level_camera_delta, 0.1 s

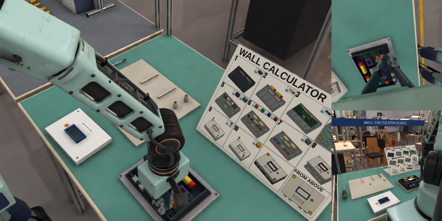R -6 723 362, 0 100 0, -77 0 -64, 11. Base. Camera 790, 0 73 68, 100 0 0

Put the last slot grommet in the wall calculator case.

R499504499500500500489 B500500500
